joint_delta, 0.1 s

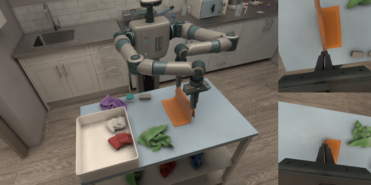R joints 94 2 -87 62 -91 93 -120, 716 50 976, 6 0 -100, 0 -100 0, 4. L joints 95 25 -86 116 96 -93 91, 500 53 977, 0 0 -100, -1 -100 0, 4. Torso joints 664. Base. Camera 1363 -399 1761, -74 15 -66, 26 96 -7

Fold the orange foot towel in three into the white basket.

R526547512540517526494496 L530444521457535482517496 B500500500
